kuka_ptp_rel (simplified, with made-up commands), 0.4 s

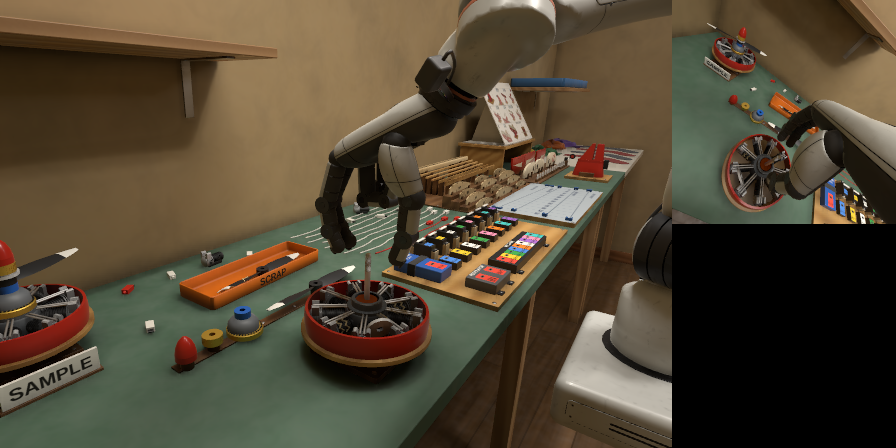R joints -61 -5 108 -57 74 54, 396 382 147, 0 0 -100, 100 -1 0, 62, tips 21 25 177, 34 109 178, 9 108 178, -14 57 94, -30 56 84. Torso joints 327. Base. Camera 111 821 334, 59 -76 -29, -79 -62 1

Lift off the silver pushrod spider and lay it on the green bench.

PTP_REL {A1 -0.40, A2 1.84, A3 5.54, A4 -0.70, A5 -6.50, A6 8.26}
GRIP(49.0)
SET_thumb({thumb_x 0.1, thumb_y 3.8, thumb_z 0.0})
SET_index({index_x 0.0, index_y -5.1, index_z 0.0})
SET_middle({middle_x 0.0, middle_y -3.6, middle_z 0.0})
